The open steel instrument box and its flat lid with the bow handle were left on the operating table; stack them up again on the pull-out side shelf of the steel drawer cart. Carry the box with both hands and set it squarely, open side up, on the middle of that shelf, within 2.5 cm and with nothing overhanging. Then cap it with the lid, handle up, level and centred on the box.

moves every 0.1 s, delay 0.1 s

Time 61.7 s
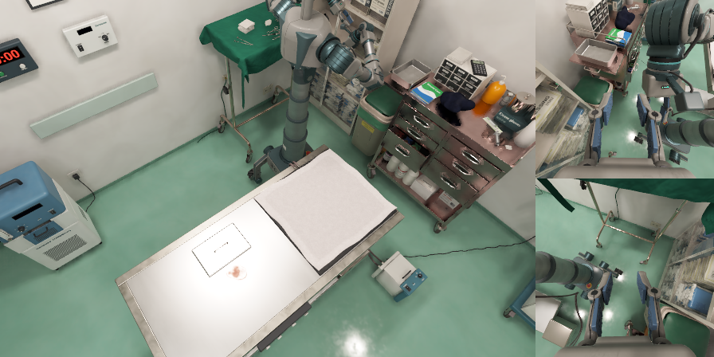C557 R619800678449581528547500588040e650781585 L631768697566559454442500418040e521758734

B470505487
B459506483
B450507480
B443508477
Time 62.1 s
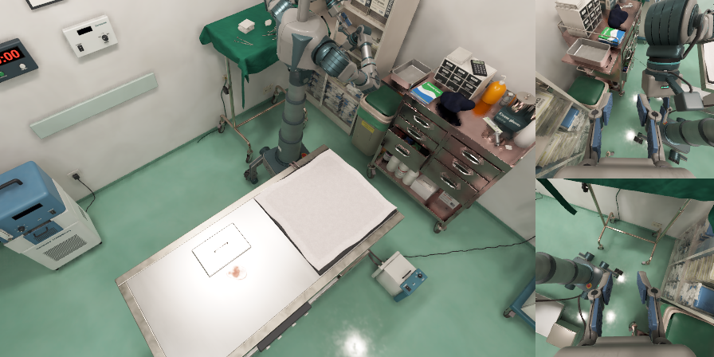C557 R609800670450581530551500586040e633781576 L622768688563560451439500421040e510757730

B438509475
B436509474
B435509473
B436508474
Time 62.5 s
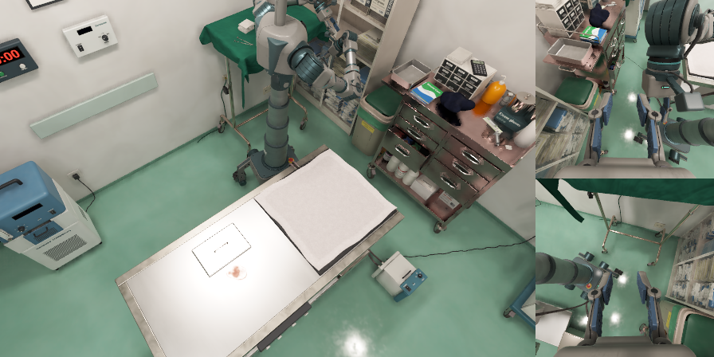C557 R589800656452581534557500582040e604781560 L603768674560559446433500426040e494757723

B440508476
B446507478
B453506481
B463505485
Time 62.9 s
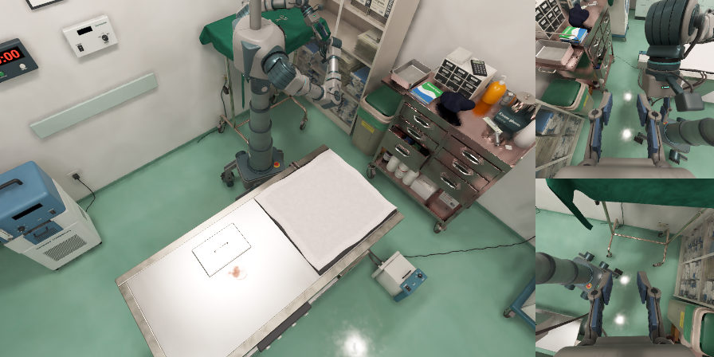C557 R568800644455581537563499578040e579781548 L583767661556559442428500431040e481758718

B473504489
B485502494
B494500498
B496497497
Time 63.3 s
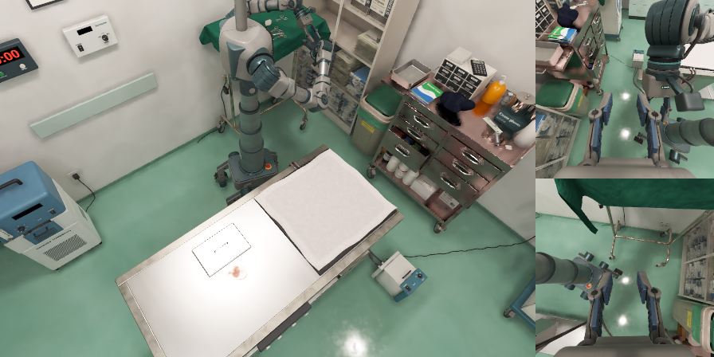C557 R560800640456581538565499576040e570781544 L575767656554559440426500433040e476758717

B490493493
B483488489
B476484485
B470481481
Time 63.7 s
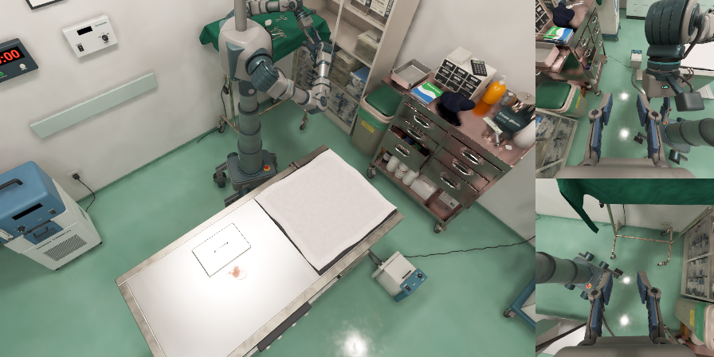C557 R558800634457581539567500574040e564781535 L575768650552559439424500435040e475758711

B464478477
B459474474
B454472471
B450470469
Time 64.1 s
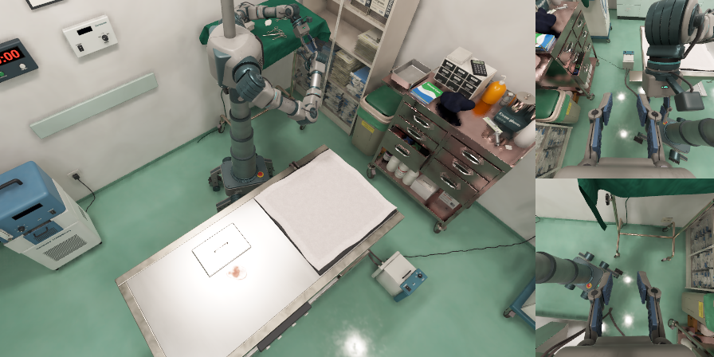C557 R549800613460581542572500569040e547781513 L567768628548559435420500441040e472758695

B446468467
B444466465
B442464463
B440463462
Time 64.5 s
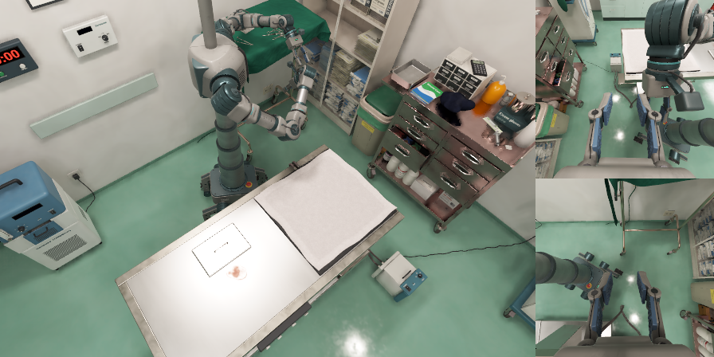C557 R533800586464581546579500561040e521781486 L552768599541559431414500449040e465758675

B439463461
B439463461
B439463462
B441464463
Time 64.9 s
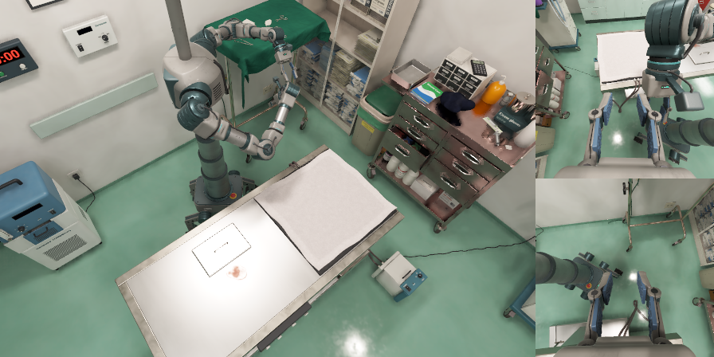C557 R513800557470581550586500552040e488781460 L533768567533560427409500460040e455758654

B444466465
B446467466
B449469468
B454472471
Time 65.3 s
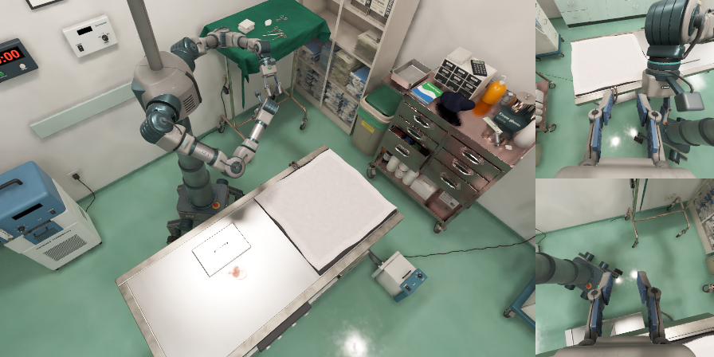C557 R491800533476581553591500542040e457781440 L512768541525560424405500469040e444757636

B459474474
B463477476
B468480480
B475484484
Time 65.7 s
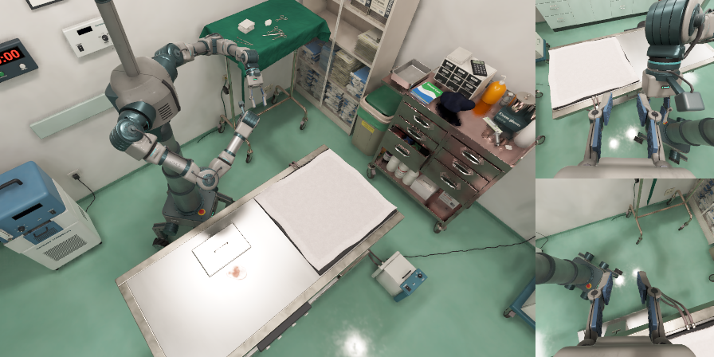C557 R474800517480581555594500535040e435781428 L495768523519560422403500477040e435758624

B481488488
B488492492
B494496496
hold
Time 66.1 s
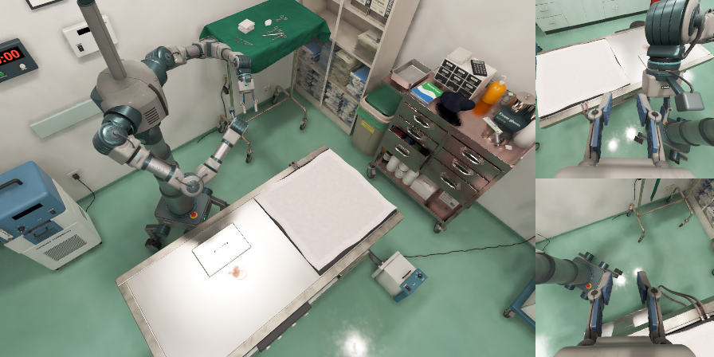C557 R466800510482581556595499532040e426781424 L487767516516560421402500480040e432758620

hold
hold
hold
hold
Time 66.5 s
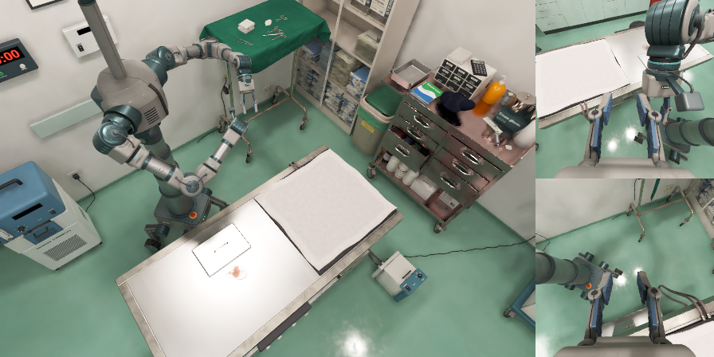C557 R466800511481581555595500532040e426781424 L488768517516559421402500480040e432757620

hold
hold
hold
hold
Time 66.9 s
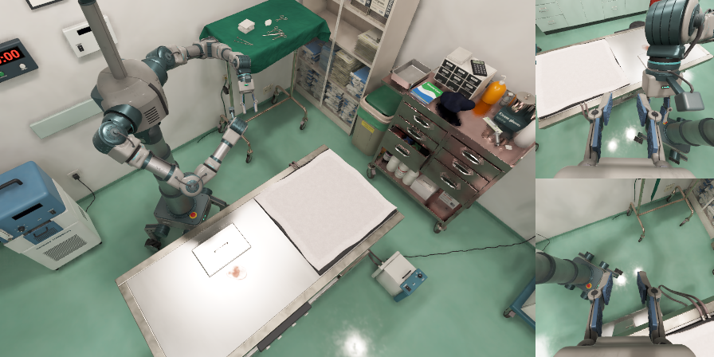C557 R466800511482581555595500532040e426781423 L488768517516559421402500480040e432758620

R497501484500504500510
R495504467500509500500
R494506453500512500500
R494507447500514500500
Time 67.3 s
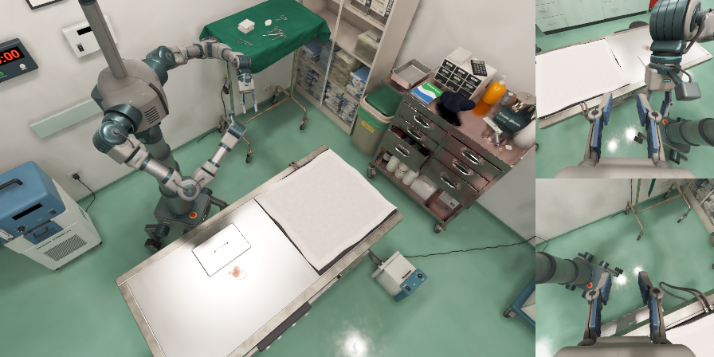C557 R465801502487581557597500523050e419784412 L488768517516559421402500480040e432758620

R494507445500515500500e467509460
R494508445500515500500
R494509446500515500500
R494509446500515501500
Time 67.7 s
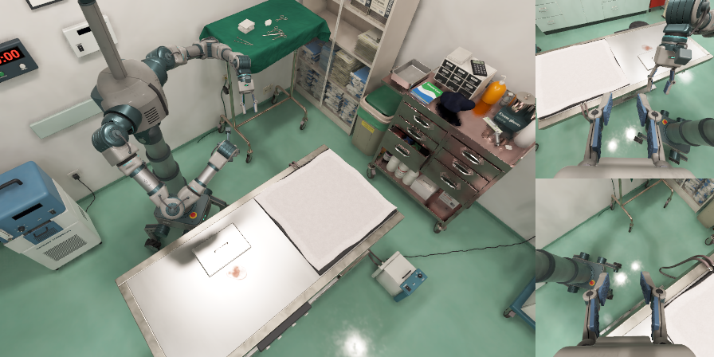C557 R463805478500581558600499501050e403786394 L488768516516559421402500480040e432758620

R494509446500514501500
R494511446500514500500
R493512446499515500500
R493513447499515500500e461492476
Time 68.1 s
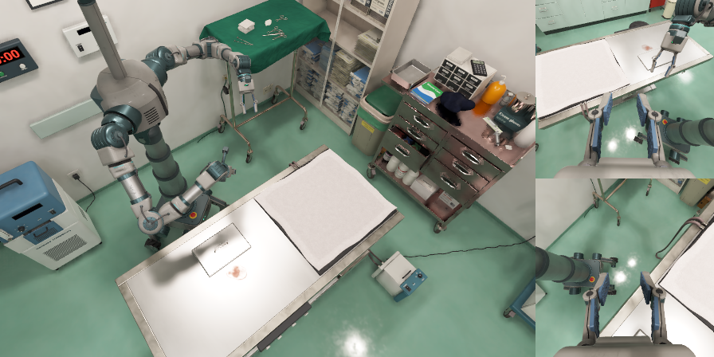C557 R460810455513581557598500479050e386784380 L488768517516559421402500480040e432757620

R494514447500514500500e462491480
R494515447500514500500
R494515448499514500500
R494517447499514500500
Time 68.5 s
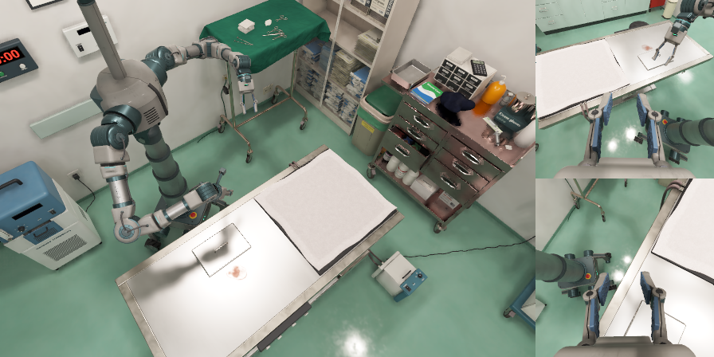C557 R458817432524581553591500458050e369778371 L488768517516559421402500480040e432757620

R494518447500515500500
R494518448500515500500
R494518448499514500500
R494519448499514500500
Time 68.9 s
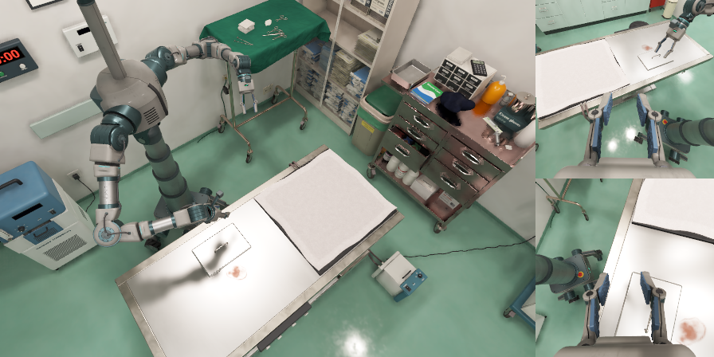C557 R455825409535581546579500439050e357771366 L488768517516559421402500480040e432757620

R493519449499514500500
R493518451499514500500
R495515459499512500500
R496512468500509500500
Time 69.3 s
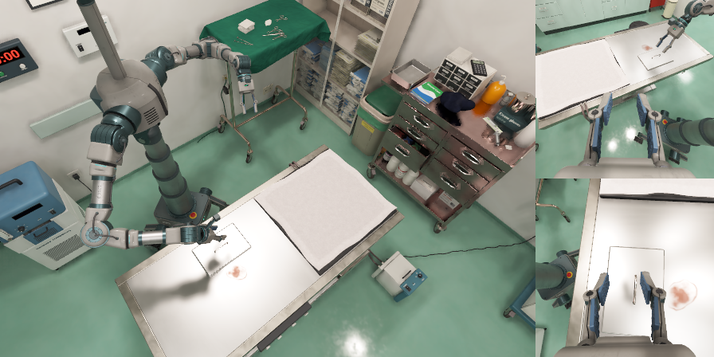C557 R453833387543582538565500424050e352768365 L488768516516559421402500480040e432757620

R497506482500505500500
hold
hold
R499498502499500500500
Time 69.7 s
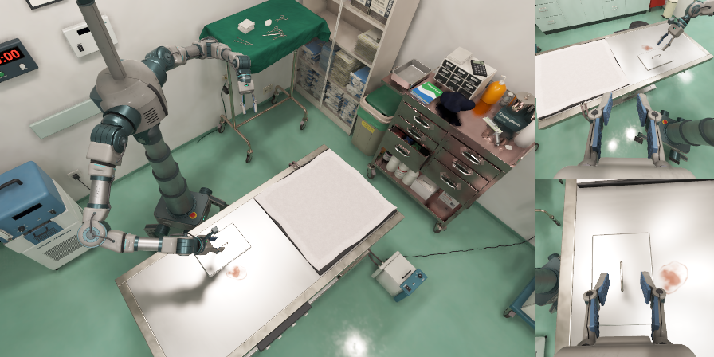C557 R452836381546582535560501420050e351768365 L488768516516560421402500480040e432757620

R499498501
R499500502
R502507507
R505515512
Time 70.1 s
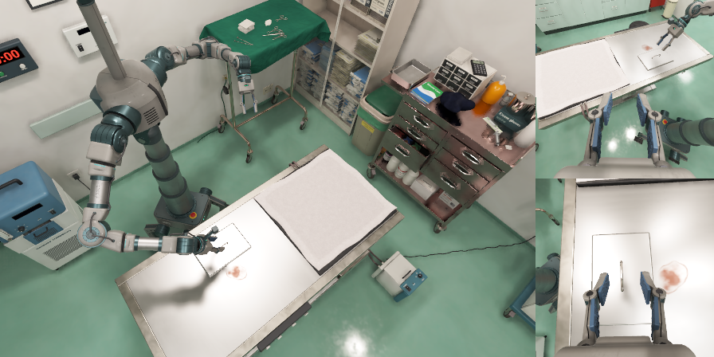C557 R452837381546582534560500420050e351769365 L488768516516560421402500480040e432757620

R506520514500499500500
R505522512
R502520508
R500517503
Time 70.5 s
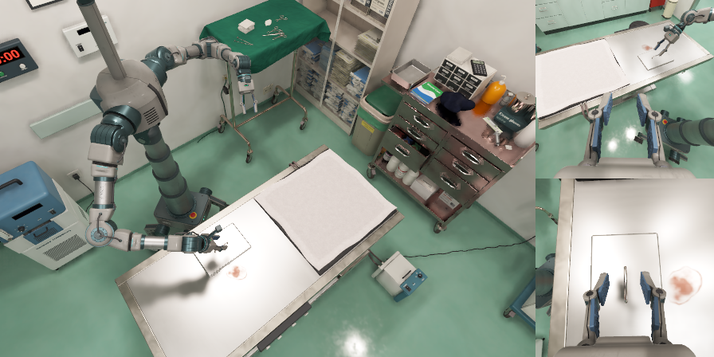C557 R455846386545582535561500421050e355776369 L488768516516560421402500480040e432757620

R499514501
R499511501
R499505501
R499500500499500500500
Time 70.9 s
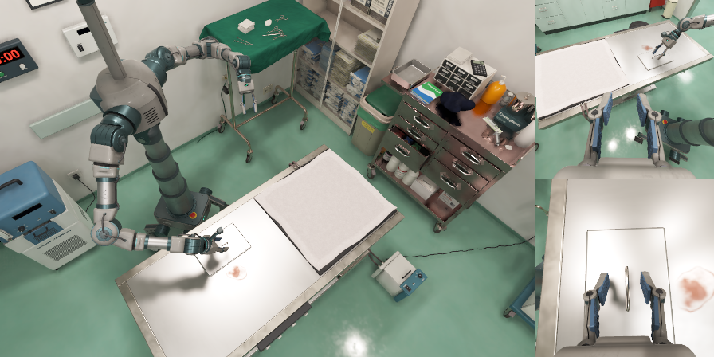C557 R455852387545582535561500421050e356779371 L488768516516560421402500480040e432757620

Re500504502
R499498500500500500460
R499499501500500500460
R499499501500500500460
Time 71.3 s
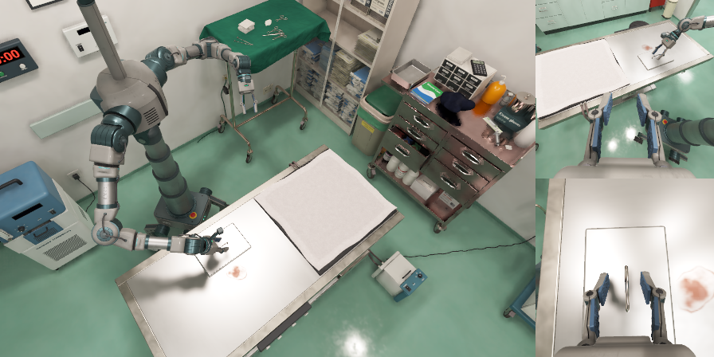C557 R455852386545582535561500421044e355780372 L488768516516560421402500480040e432758620

R499499501500500500462
hold
hold
hold
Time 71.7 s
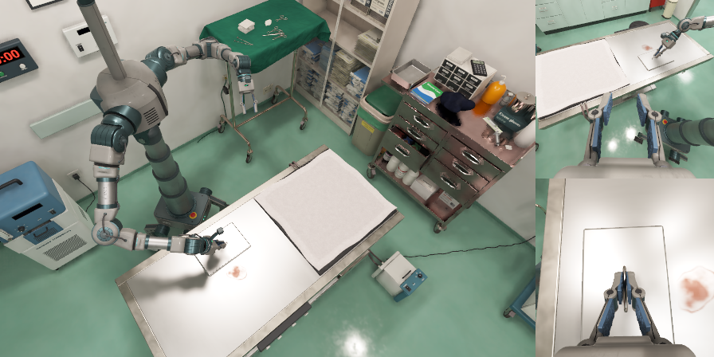C557 R455853386545582535561500421005e355780372 L488768516516559421402500480040e432758620

hold
R499483500
R499467500
R500456501
R502452503500501499500
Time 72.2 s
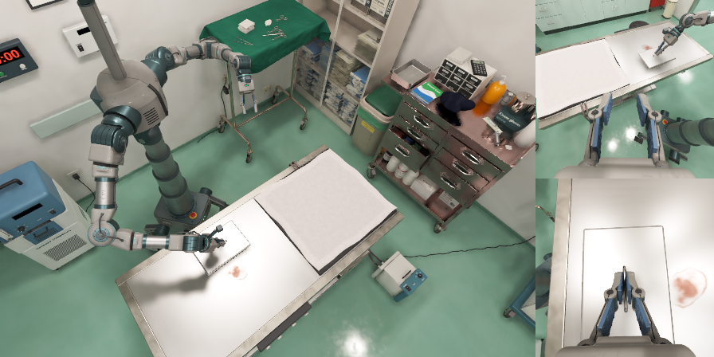C557 R455842386545582534561500421005e353774368 L488768516516559421402500480040e432758620

R507452508500504499500
R513455515501507500500
R520459523501511500500
R526465530500514499500
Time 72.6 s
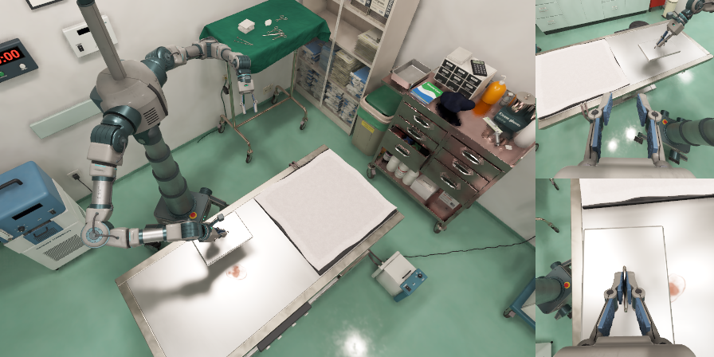C557 R461823392548582530552500415005e355769365 L488768516516560421402500480040e432758620

R529470534500516499500
R531472536501517499500
R532474536501518500500
R532475537500518500500
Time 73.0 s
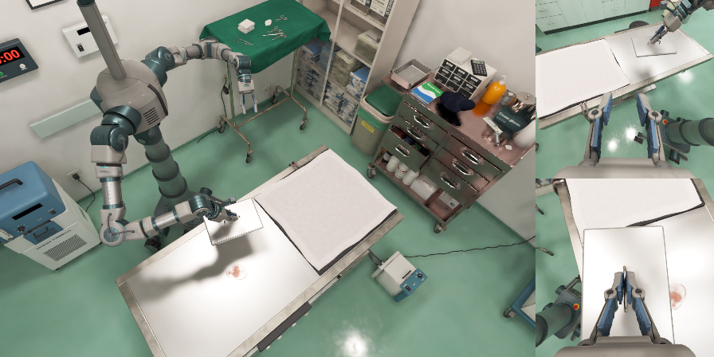C557 R474811407554582516529500404005e370779372 L488768516516560421402500480040e432758620

R531475537500518499500
R531474537500518499500
R530475536500517499500
R529475535500517499500
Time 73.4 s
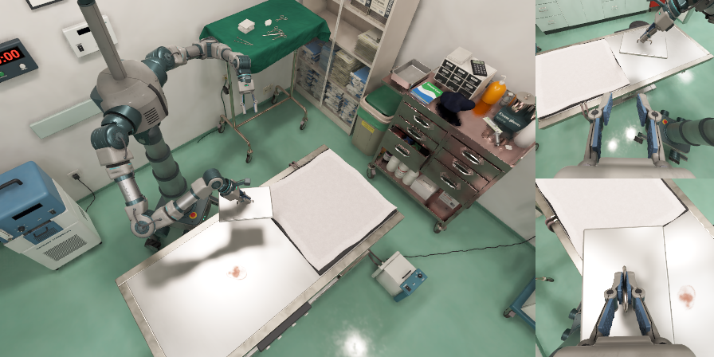C557 R489801423557582501503499400005e393787386 L488768516516560421402500480040e432758620

R524479529500514499500e544495528
R518483522500511500500e535485514
R509490511e519488504
Re506496500
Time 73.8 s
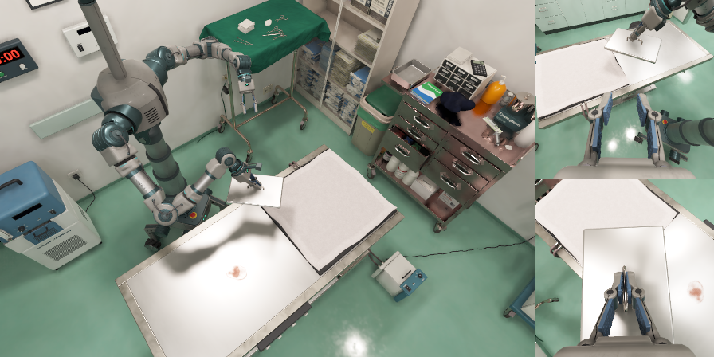C557 R497795432556582491486499401005e408783394 L488768517516559421402500480040e432757620

R497499499501500499500
hold
hold
R499498499
